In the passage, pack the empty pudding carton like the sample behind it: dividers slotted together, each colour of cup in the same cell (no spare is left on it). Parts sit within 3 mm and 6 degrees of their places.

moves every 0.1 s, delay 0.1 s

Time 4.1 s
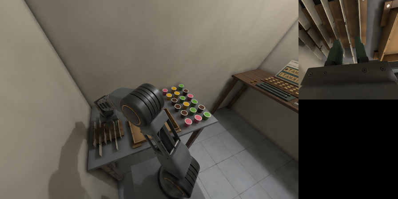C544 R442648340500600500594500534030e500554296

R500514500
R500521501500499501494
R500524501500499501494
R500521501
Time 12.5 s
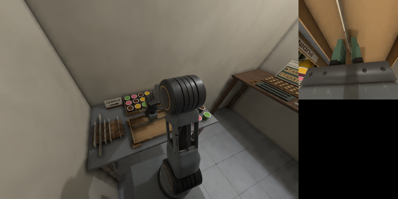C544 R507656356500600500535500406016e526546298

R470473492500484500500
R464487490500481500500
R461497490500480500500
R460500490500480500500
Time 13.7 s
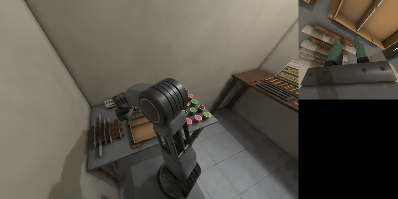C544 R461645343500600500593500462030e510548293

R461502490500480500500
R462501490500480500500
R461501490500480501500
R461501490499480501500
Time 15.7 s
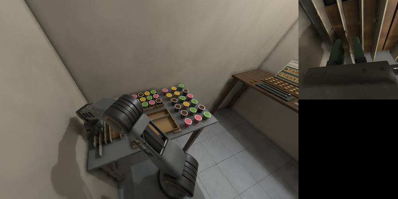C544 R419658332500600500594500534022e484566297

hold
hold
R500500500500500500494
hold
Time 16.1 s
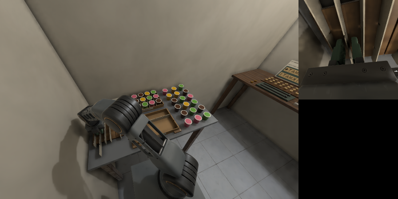C544 R420660332500600500594500534018e484566297

R500500500500500500496
hold
R500500500500500500497
hold
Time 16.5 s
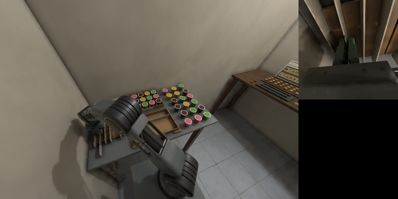C544 R420660332500600500594500534002e484566297

hold
hold
R500489500500500500497
R501476500
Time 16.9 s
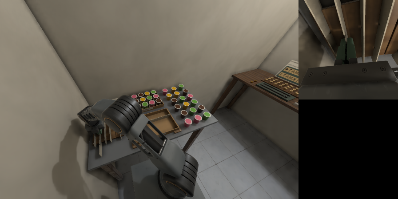C544 R420660332500600500594500534001e484566297

R506463501500503501500
R513460501500506500500
R525467502500512500500
R534480503500517500500
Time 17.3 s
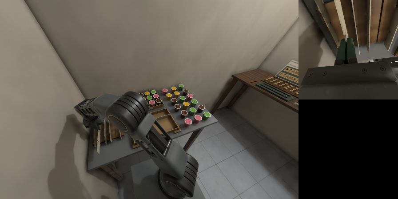C544 R425644333499600500597501526001e492558294

R539492504500519500500
R540498504500519500500
R540501504500519500500
R539501504500519500500
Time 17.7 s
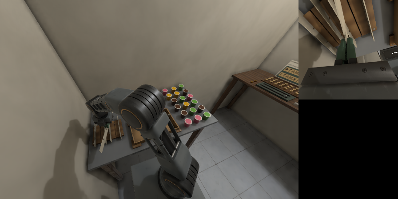C544 R441642334499600500600501499001e503550292

R539500503500519499500
R540500503500519499500
R540501503500519500500
R539501504500519500500
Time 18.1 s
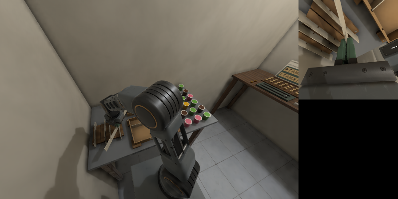C544 R455642336499600500597501475001e510547290

R539500504500519500500
R539500504500519499500
R540501503499518499500
R539501503500518500500
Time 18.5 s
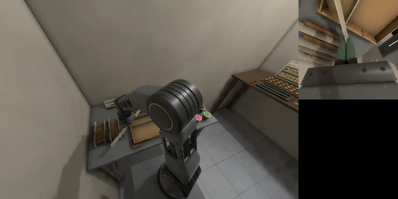C544 R472643337499600500586501449001e518544287

R539500503500519500500
R539500503500519500500
R538500504500519499500
R539501504500519499500
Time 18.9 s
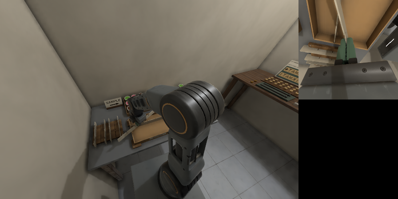C544 R490643339499600500567501426001e527541282

R539501504500519500500
R538500504500518500500
R536501503500517499500
R534503503500516499500
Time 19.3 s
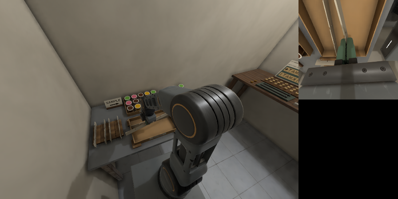C544 R504643341499600500548501412001e530541279

R524508502500512499500
R512512501500506500500
R504509501500502500500
hold
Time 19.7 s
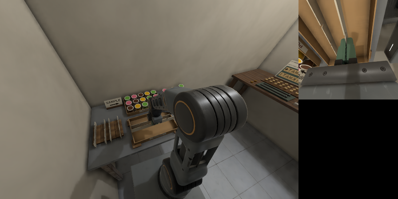C544 R513647341499600500534500406001e532541280

R500500500
hold
R500501500
R500506500
R500513500
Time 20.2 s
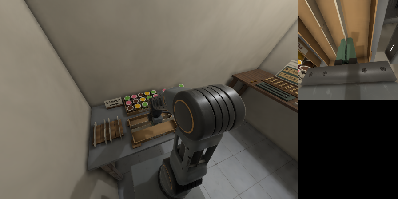C544 R513648341499600500534501406001e531541281

R500515500
R501513500
R501514500
R500517500
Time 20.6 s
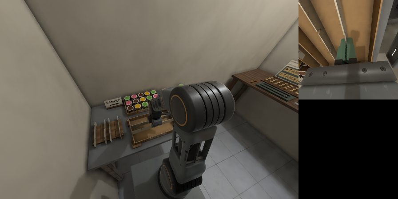C544 R513654342499600500534500406001e530542286

R499518500
R500516500
R500510500
hold
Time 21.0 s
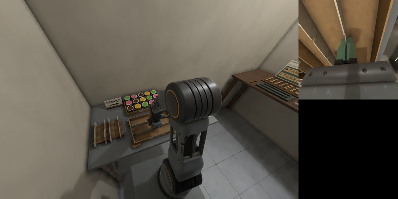C544 R513661341499600500534500406001e528543291

R500501500500500500504
R500501500500500500490
hold
hold
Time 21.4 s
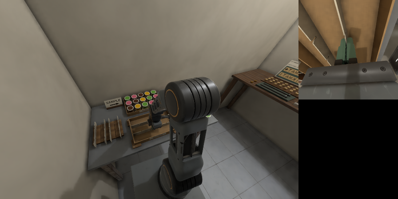C544 R513661342499600500534500406001e528543291

R500501500500500500504
hold
hold
R500501500500500500490
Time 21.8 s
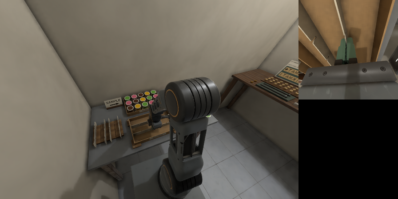C544 R513661342499600500534501406001e528543291

R500501500500500500504
hold
hold
R500501500500500500515
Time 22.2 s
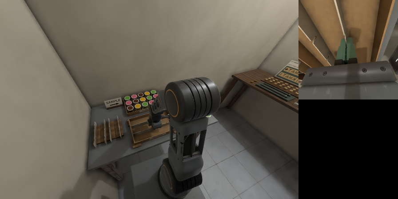C544 R513661342499600500534501406001e528543291

hold
hold
hold
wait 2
R500488500
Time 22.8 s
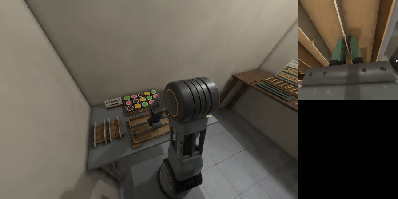C544 R513661342499600500534501406016e528543291

R499475500500499500514
R492466500500494500500
R484465501500489500500
R477473502500484500500
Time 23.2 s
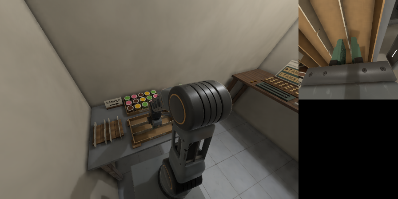C544 R511650341499600500539501408022e531541282

R473485501500481500500
R472496501500480500500
R472499501500480500500
R472501501500480500500
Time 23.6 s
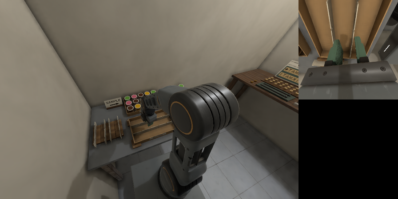C544 R500644342500600501563501422030e528541282

R472501502500480500500
R472502502500480500500
R473501501500480500500
R473501501500481500500
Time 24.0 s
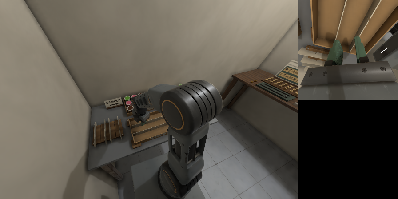C544 R490645342500600501580500441030e525542285

R472501501500480500500
R471502501500480500500
R472502501499480501500
R472501501499480501500
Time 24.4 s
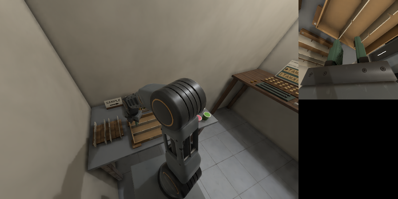C544 R478645342500600501594500466030e520544289

R472501502500480500500
R472501501500481500500
R473501501500481500500
R472501501500480501500
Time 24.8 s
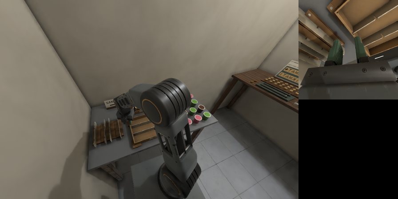C544 R465646343500600500600500497030e512547293

R473502501500480501500
R473503501500481500500
R476504501500483500500
R482509501500488500500
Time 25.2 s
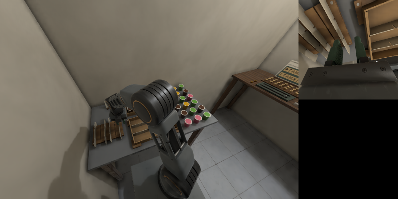C544 R453647343500600500597500525030e505551296

R490513501500493500500
R496510500
R499504500
hold
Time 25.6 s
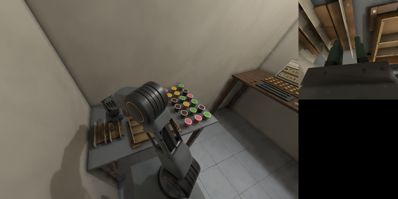C544 R450651343500600500594500534030e503553297

hold
R500510500500500500494
R500520500
R500523500
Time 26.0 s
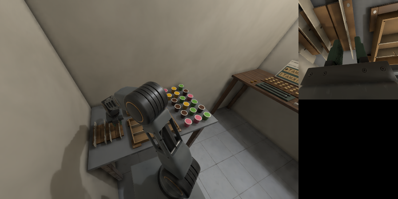C544 R449654343500600500594500534030e501554299

R500520500
R500511500500500501494
hold
hold
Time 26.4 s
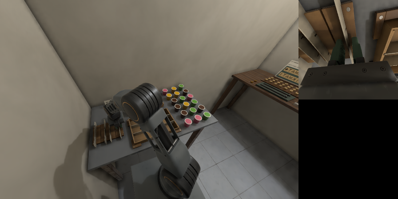C544 R450661343500600500594501534018e499556300

R501499500501500500494
hold
R500500500500500500496
hold
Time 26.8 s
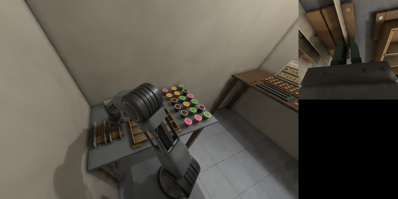C544 R450660343499600501594500534008e499556300

R500500500500500500497
hold
hold
hold
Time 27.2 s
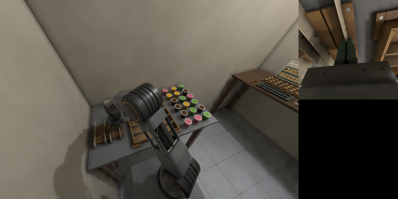C544 R450660343499600500594500534001e499556300

R500489500500500500497
R501477500
R508465501
R517462503
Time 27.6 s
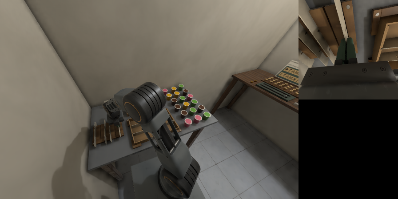C544 R451652344499600501594501534001e503552297

R533471505
R546485507
R553495508
R553499508
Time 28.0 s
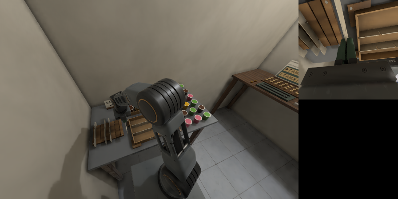C544 R467644346499600500594501534001e514546293

R554501508
R555502508
R554502509
R554501509
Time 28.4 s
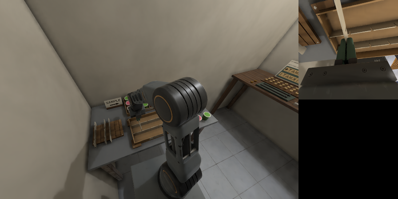C544 R490644350499600500594501534001e524543290

R554501509
R554501509
R555501509
R554501509
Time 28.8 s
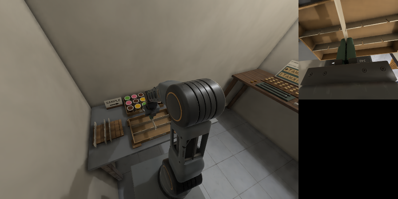C544 R513644354499600501594501534001e530542288

R551502508
R546503508
R531508505
R516513503
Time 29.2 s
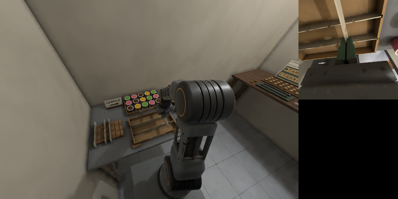C544 R531646356499600501594501534001e534543289

R506511502
R502504501
hold
hold
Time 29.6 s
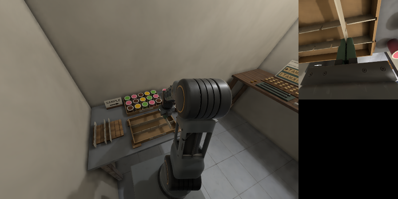C544 R532649357499600501594501534001e534543292

R500505500
R501510500
R501513500
R501512500
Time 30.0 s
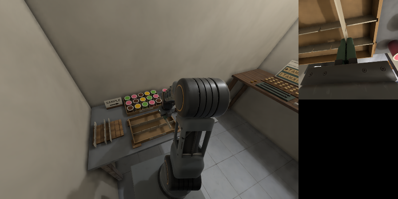C544 R533651357499600501594500534001e534544293

R500514500
R500517500
R500517500
R500515500
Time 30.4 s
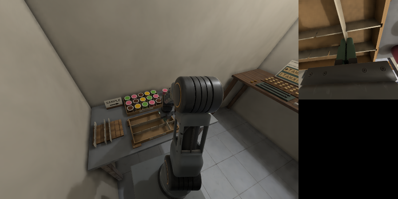C544 R533658357499600501594500534001e534546299

R500509500
hold
hold
R500500500500500500515
hold
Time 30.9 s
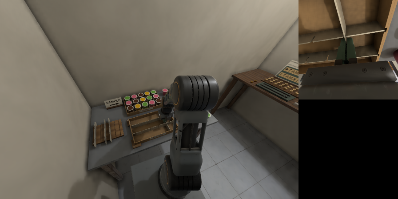C544 R533661357499600501594500534001e534546301

hold
hold
hold
hold
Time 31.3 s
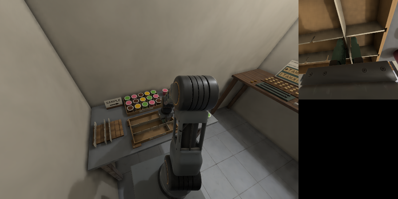C544 R533661357499600501594500534016e534546300

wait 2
R500489500
R498476500500500500514
R490464498
R479462496
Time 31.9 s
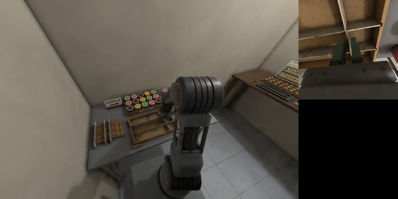C544 R531652356499600501594500534019e534544294

R464472493
R453487491
R446497490
R444500490
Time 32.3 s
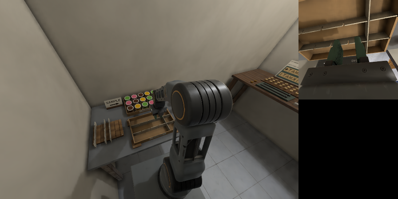C544 R513644353500600501594500534030e530542287

R444502490
R444503490
R444503489
R444502490
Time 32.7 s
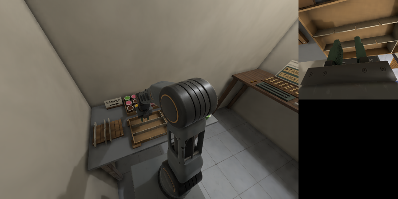C544 R490645348500600501594500534030e524543289

R444502490
R443503490
R443503490
R443503490
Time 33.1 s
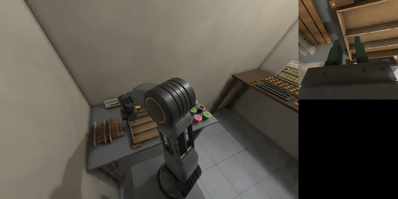C544 R470645344500600501594500534030e517545291

R444503490
R443503490
R446503491
R452505492
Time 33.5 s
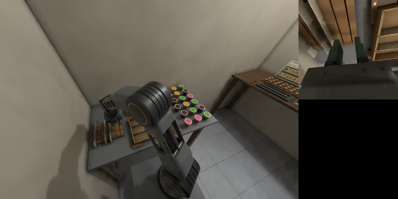C544 R444646339500600500594500534030e502552295

R468510494
R483515497
R495512500
hold
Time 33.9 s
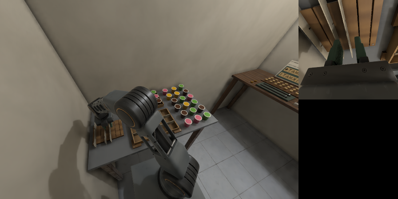C544 R435651338500600500594500534030e495557296

R500500500
hold
R500502500500500500494
R500510500
R500519500
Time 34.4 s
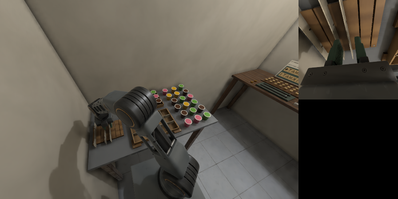C544 R434652338499600500594500534030e494557297

R500522500
R500519500499500500494
R500512500
R500505500500500500500
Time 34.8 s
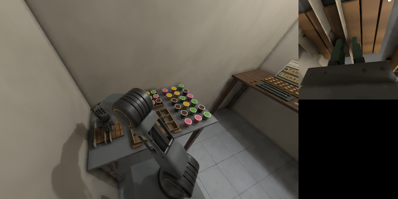C544 R434660338500600499594500534018e491560299

hold
R500499500500500500494
hold
R500500500500500500496
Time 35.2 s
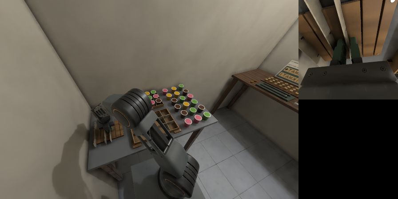C544 R434660338500600500594500534012e491560299

hold
R501500500500500500497
hold
hold
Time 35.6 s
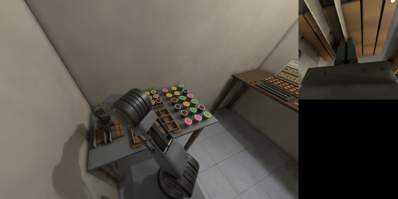C544 R435661338500600500594500534002e492560299

hold
R500489500500500500497
R501477500500500500504
R508464501
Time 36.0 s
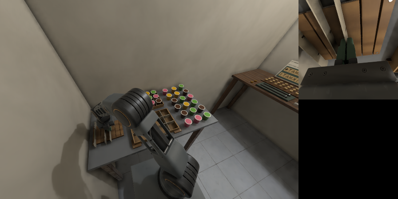C544 R435658338500600500594500534001e492560299

R518461503500500500490
R533470506
R546485507500500500504
R552496508
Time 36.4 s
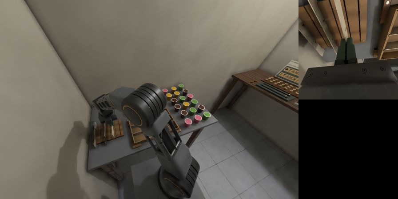C544 R447644340499600500594501534001e504550294

R554499508
R554501509
R555501508
R555501509
